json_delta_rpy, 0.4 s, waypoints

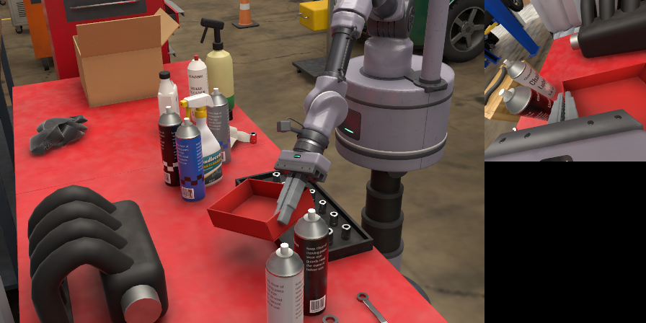R 589 491 165, 61 45 -65, 39 -89 -25, 4. Camera 983 1404 828, -29 -83 -47, -94 34 -4

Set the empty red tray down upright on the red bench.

{"arm": {"position": {"x": 41.2, "y": -27.5, "z": -69.2}, "rotation": {"roll": -9.0, "pitch": -11.1, "yaw": 8.7}, "grip": 0.00}}
